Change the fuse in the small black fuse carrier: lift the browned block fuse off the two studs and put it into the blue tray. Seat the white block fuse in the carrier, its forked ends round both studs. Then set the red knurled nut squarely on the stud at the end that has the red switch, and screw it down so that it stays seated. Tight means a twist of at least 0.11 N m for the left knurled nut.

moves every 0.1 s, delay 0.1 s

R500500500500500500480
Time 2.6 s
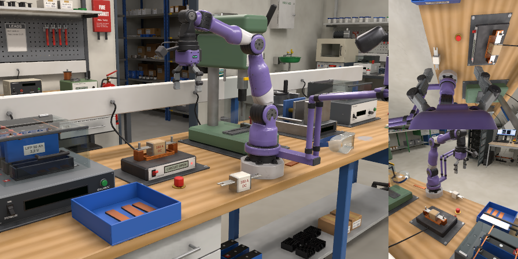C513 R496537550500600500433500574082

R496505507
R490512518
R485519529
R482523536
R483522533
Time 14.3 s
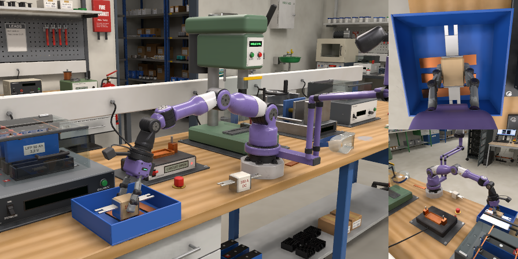C513 R458602496471592474433500574040

hold
hold
hold
hold
hold
R500486500
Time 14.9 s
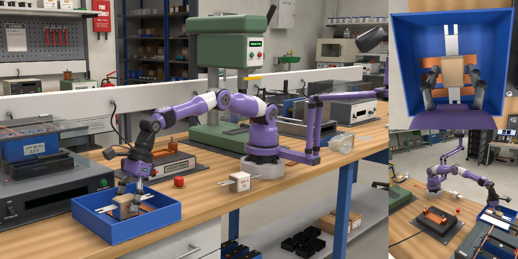C513 R458602496472592474433500574059

R503472502500500499504
R514471509501501498500
R527478518503501496500
R537488525505501495500
R542496528505502494500
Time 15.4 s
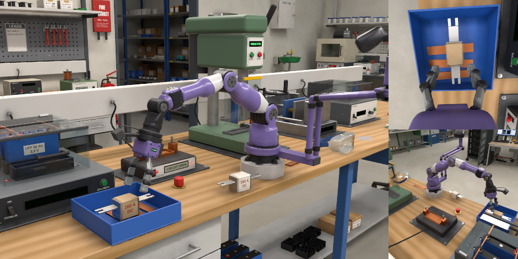C513 R466590501475594476433501574061

R545500529505502494500
R545501529506502494500
R545501529506502493500
R545501529506502493500
R544502529506502493500
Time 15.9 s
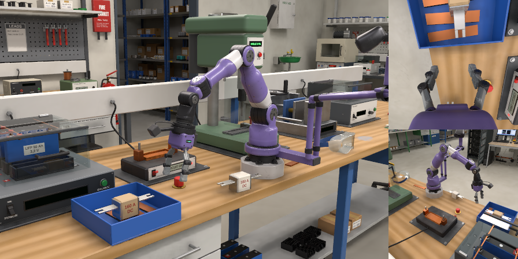C513 R491589517483598486436501577063

R544502529506502493500
R545501529505502493500
R545500529505502493500
R544501530506502493500
R544502530506502493500
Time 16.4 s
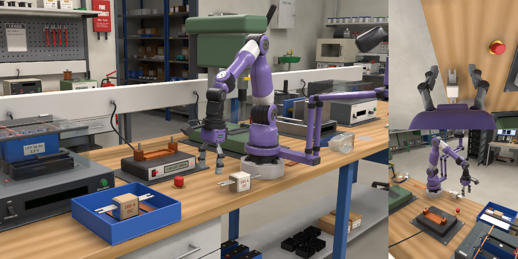C513 R515590534494600495439500579063

R544503528505502493500
R542505527505502493500
R533507522504501494500
R523507515503501495500
R512504507
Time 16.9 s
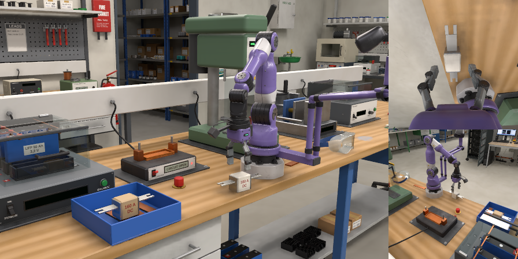C513 R536592548504600502442500581063

R504502502
hold
hold
R497511498
R494522497
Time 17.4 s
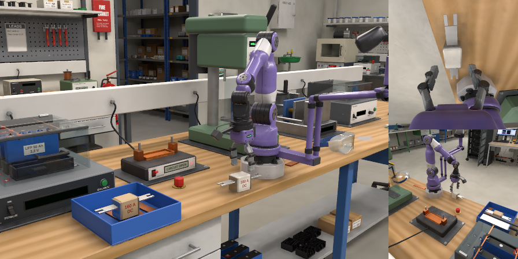C513 R538593549506600504442500582063

R496524498
R499520499500500500460
R500513500500500500460
R500506500500500500460
hold
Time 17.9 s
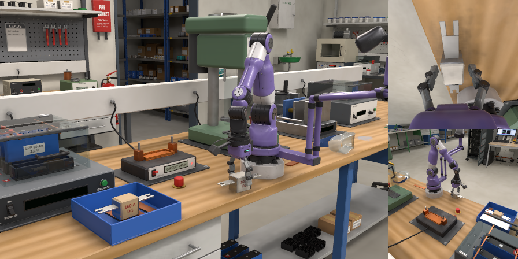C513 R536604548506600504442500582061

R500500500500500501460
R500500500500500500490
R500500500500500500490
R500500500500500500490
hold
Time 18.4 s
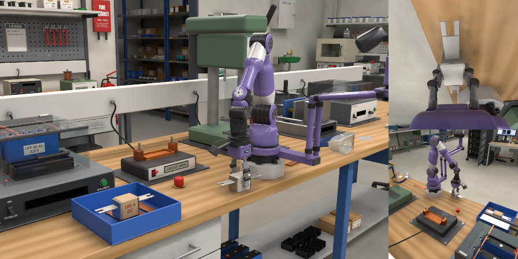C513 R536604548506600504442500582039

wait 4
R500490500
R500479500
R500475500
R500475500
R500484500
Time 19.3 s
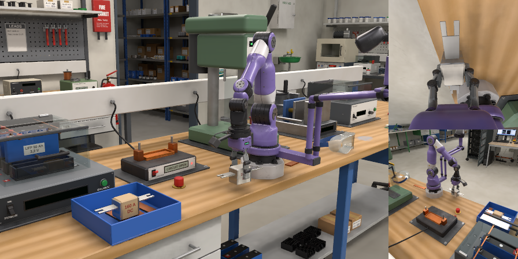C513 R536597548506600504442500582039

hold
hold
hold
R500499500
R494492504500499500500
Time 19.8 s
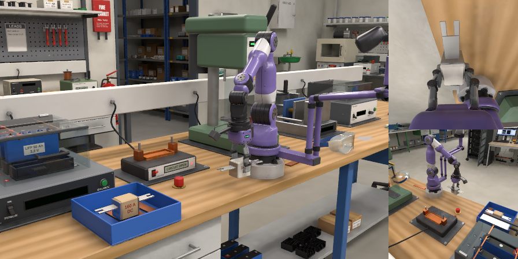C513 R536593548506600504442500582039

R483479511
R472473519500498501500
R464475525500498501500
R459482529501498500500
R457490531501498501500
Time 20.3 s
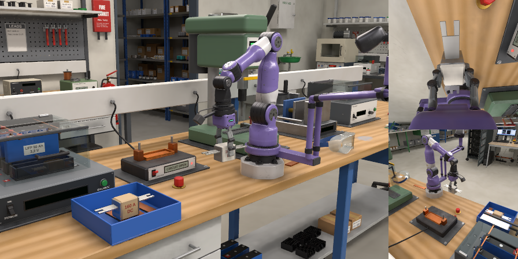C513 R523582557506600503440501580039

R457496532501498501500
R456499532501498501500
R455499532501498501500
R455499531501497502500
R456500532
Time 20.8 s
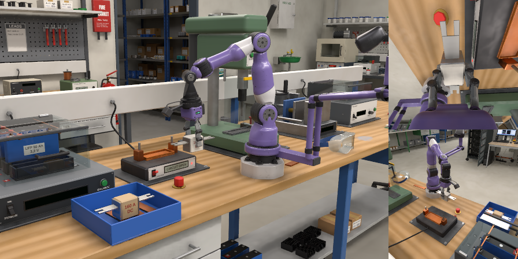C513 R498580575507600503437502577039

R456500532501498501500
R455499532501498501500
R456499531501498501500
R462502527501498501500
R473506519
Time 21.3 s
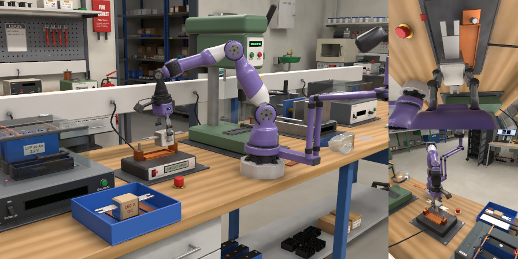C513 R474580592507600504434501575039

R484507511501499502500
hold
hold
R500499500
hold
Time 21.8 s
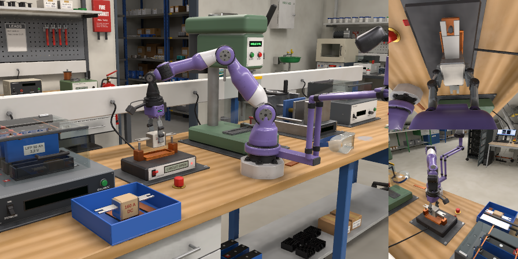C513 R469583596505600505433499574039

R500504500
R500512500500500499500
R499517499
R499516499
R500512500500500500519
hold
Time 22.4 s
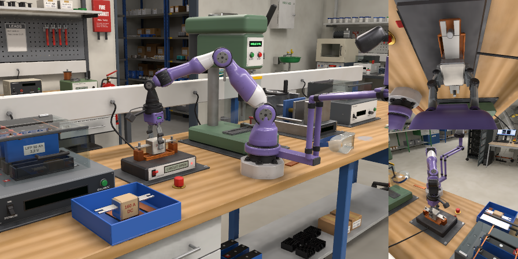C513 R468589595506600505432500574039

hold
R500501500
hold
hold
hold
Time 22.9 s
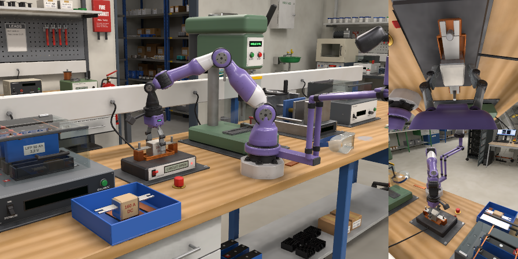C513 R469591596506600505433500574059

hold
R500485500
R501472498500499500496
R505472491500493500500
R508479483500486500500
R511488478499483501500
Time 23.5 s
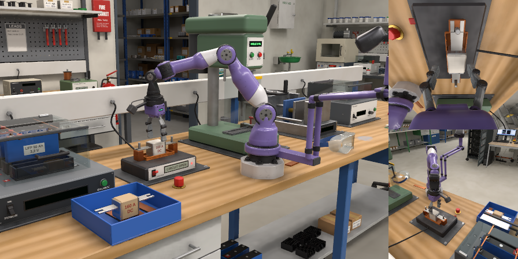C513 R470580593505600506427500569059

R513495475499483501500
R513498474499483500500
R513500474498482500500
R513503474498482500500
R513505475498482500500
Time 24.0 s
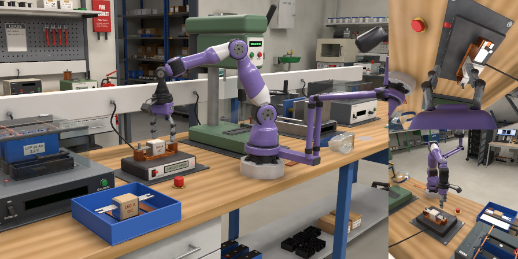C513 R477578579501600505409499540055

R512508476498483500500
R512510477498483500500
R511512478499482499500
R511514478499482499500
R511516479498483500500
